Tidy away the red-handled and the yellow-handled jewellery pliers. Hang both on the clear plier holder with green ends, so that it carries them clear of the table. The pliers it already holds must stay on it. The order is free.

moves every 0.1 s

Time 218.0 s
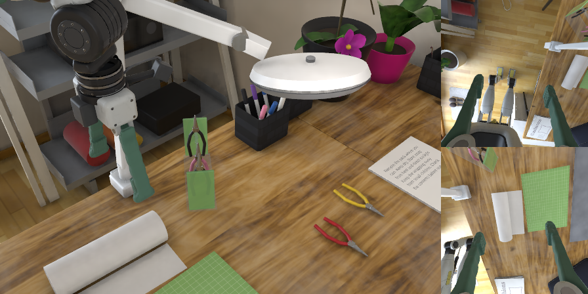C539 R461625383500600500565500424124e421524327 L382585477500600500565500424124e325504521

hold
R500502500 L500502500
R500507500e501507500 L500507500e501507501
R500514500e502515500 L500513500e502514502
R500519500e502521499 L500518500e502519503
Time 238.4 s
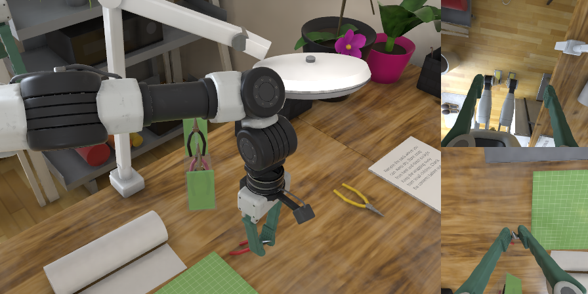C539 R522678387502600498434500425016e450586373 L382629477500600500565500424124e330547528

R500499500500500500492
hold
R500500500
hold
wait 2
R499497503499496499500
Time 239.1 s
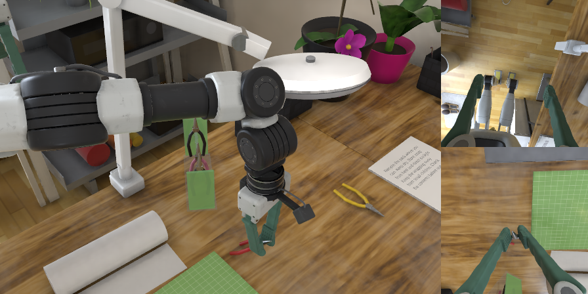C539 R522678387502600498434500425014e450586373 L382629477500600500565500424124e330547528

R498493506499491498500
R496487510498484496500
R495483514497478494500
R496479518498475493500
R496477521499474493500
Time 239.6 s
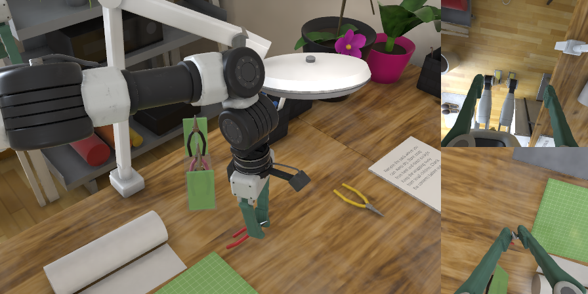C539 R520670394512599496462501407014e447578365 L382629477500600500565500424124e331547528

R497476523499473492500
R497476525500473491500
R497476527501474491500
R497477529502474491500
R497478532502474491500
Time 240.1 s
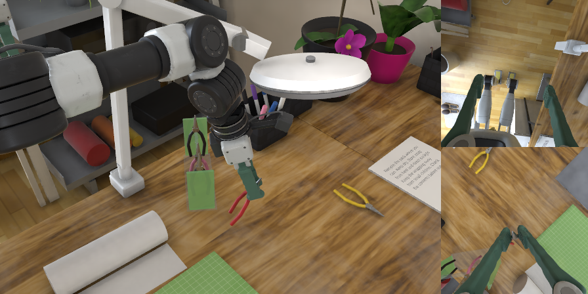C539 R519657408529596507513503401014e442571356 L382629477500600500565500424124e331547528

R497479533503474491500
R495480535504473491500
R493482536505473491500
R490483538506474491500
R487484538507474492500
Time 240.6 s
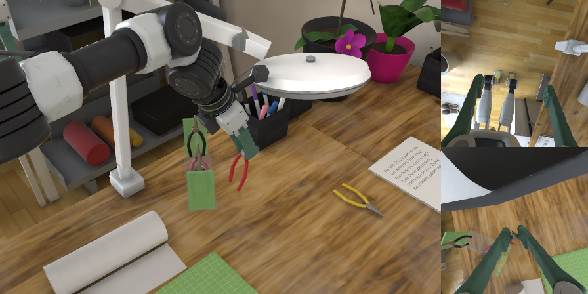C539 R516647428536588530559503420014e439570349 L382629477500600500565500424124e330547528

R484485538507473493500
R480486538507473494500
R476487536507473495500
R472489534507472496500e501507496
R469490530506472497500e502507498
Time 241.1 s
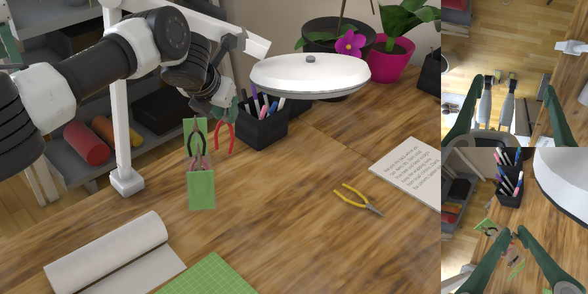C539 R504639448524579556592501460014e438573345 L382629477500600500565500424124e330547528

R467491527506473498500
R469493522506474499500
R474494517505475499500
R482497511504481500500
R489499507503488501500
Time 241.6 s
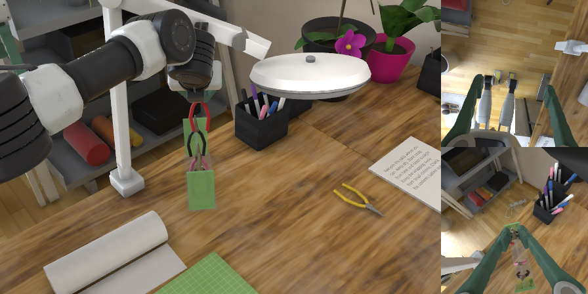C539 R489636459497573568600500505014e439574348 L382629477500600500565500424124e331547527

R496500503501494501500
R499500501500498500500
hold
hold
R500503501
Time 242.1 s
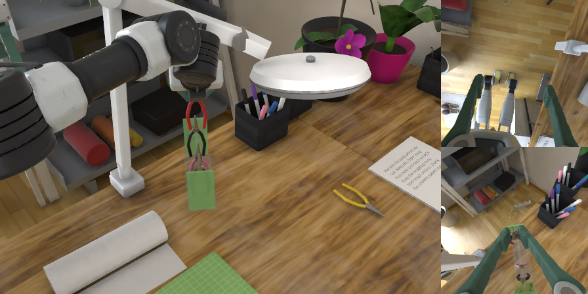C539 R488636460493572569599500510014e440573349 L382629477500600500565500424124e331547528

R499508502499500500500
R498515503498500499500
R498521504
R498526503499500500500
R500530500
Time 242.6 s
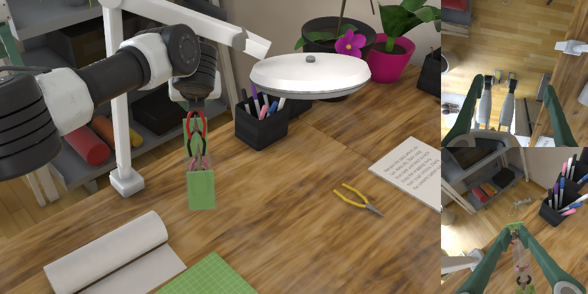C539 R487645461493574567599500510014e442576351 L382629477500600500565500424124e331547528

R501532499
R500532500
R500529500
R500525499
R500519499
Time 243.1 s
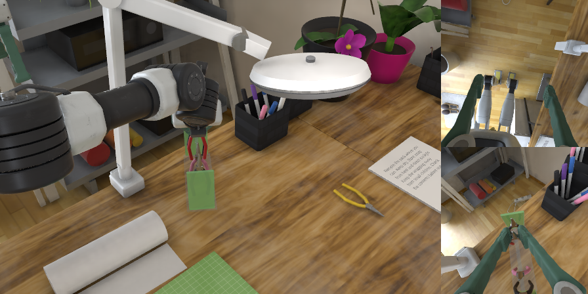C539 R487662461493574567599500510014e444582352 L382629477500600500565500424124e331547528

R500512500
R500507500
R500504500
R500502500
R500501500500500500517
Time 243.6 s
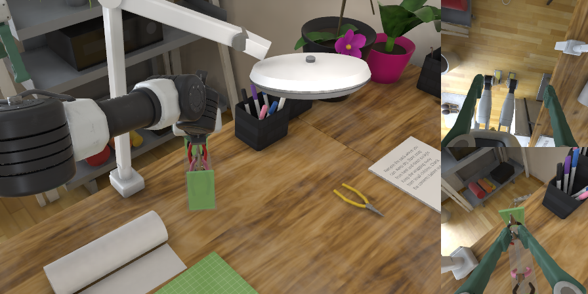C539 R487665461493574567599500510014e445583352 L382629477500600500565500424124e330547528

hold
hold
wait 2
R500500500
hold
hold
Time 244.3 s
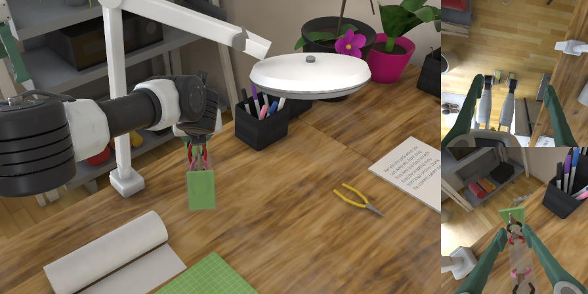C539 R487666461493574567599500510032e445583352 L382629477500600500565500424124e331547528

R500494500
R500487500
R500477501
R500470501500500500497
R503468499500502500500
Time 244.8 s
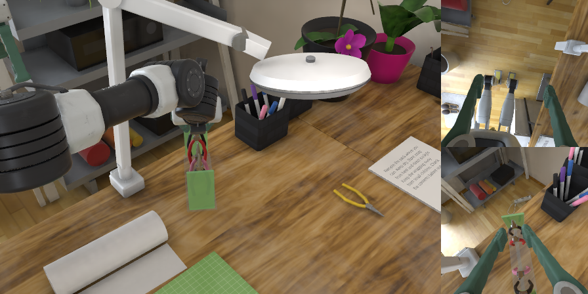C539 R487656461493574567599500510032e443580351 L382629477500600500565500424124e331547528

R509471497501504500494
R521482493502509500500
R532496489503515501496
R540511486504518501500
R545521485504519500496
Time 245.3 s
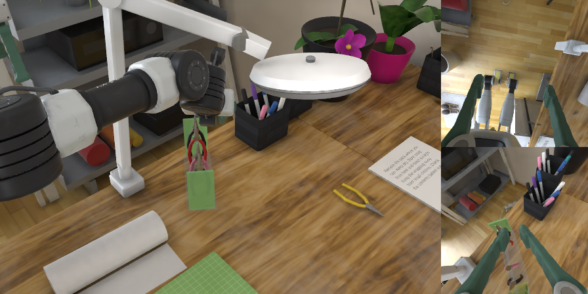C539 R500650457507571570599501489022e442581347 L382629477500600500565500424124e330547528

R547524485503518499500
R547525486503518499496
R547526487502518499500
R548525487502518499500
R549523489502519499500
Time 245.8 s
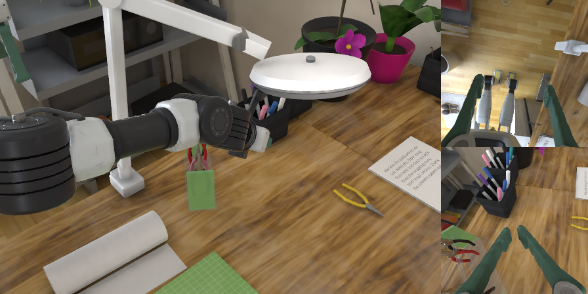C539 R526664449530568567590502457014e445589350 L382629477500600500565500424124e330547527

R549522489502519498496
R550520490502519498500
R551518489502520498500
R552517490501521497500
R552517490501521496500
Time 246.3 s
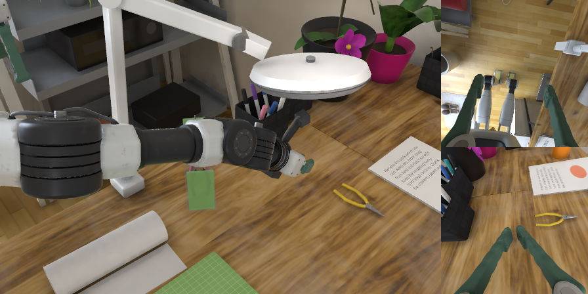C539 R554674443554565554570502428009e450596364 L382629477500600500565500424124e330547527

R551517490502521495500
R550517488502521495503
R543516489502520495503
R536516491501518495503
R528514493501515495503
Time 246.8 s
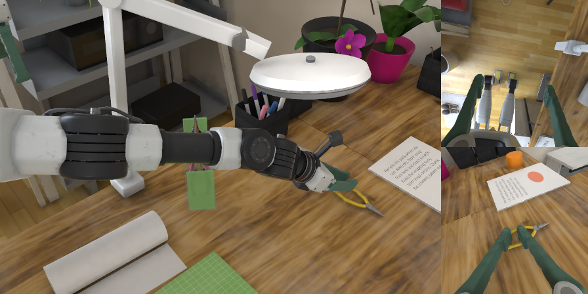C539 R578683436574559532540500408012e453611386 L382629477500600500565500424124e331547527

R518510496501511496495
R510506498500507497500
R504503499
hold
hold
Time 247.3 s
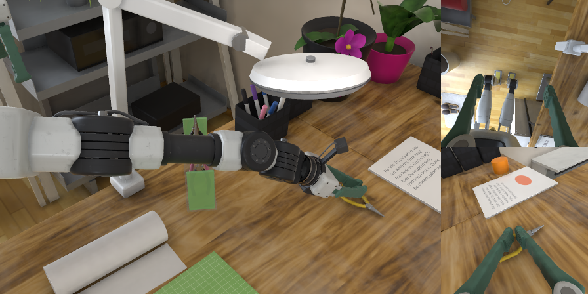C539 R584686435579556524530500404004e452619395 L382629477500600500565500424124e330547528

hold
R500500501
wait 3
R500501500
R501504500
R501506500
R500506500
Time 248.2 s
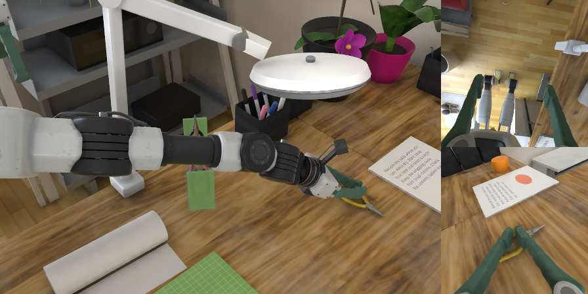C539 R584688435579556524530500404004e452621397 L382629477500600500565500424124e331547528

R500506499
R500505500
R500505501
R500504501
R500504499
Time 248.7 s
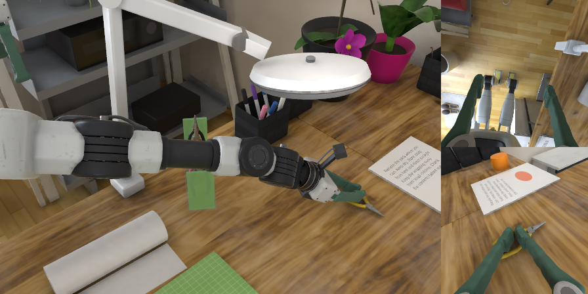C539 R584691435579556524530500404004e451625399 L382629477500600500565500424124e331547528

R500503499
R500503500
R500502500
R500503500
R500503500
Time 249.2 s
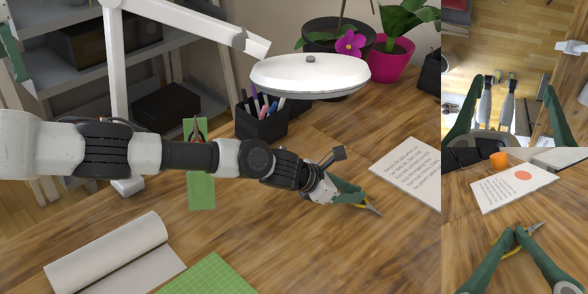C539 R584692435580555524529500404004e450626400 L382629477500600500565500424124e330547528

R500500500
hold
hold
hold
hold
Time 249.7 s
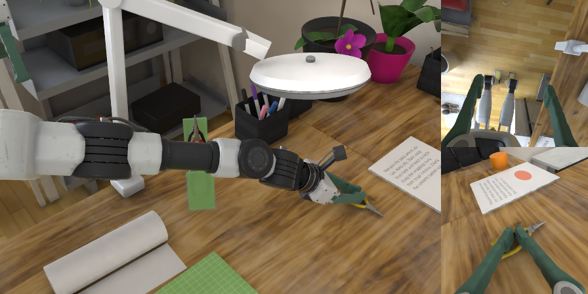C539 R584692435580556524529500404004e450626400 L382629477500600500565500424124e331547528

hold
R499501500
R497501498500500501500
R494501496500500502500
R490501492499499503500
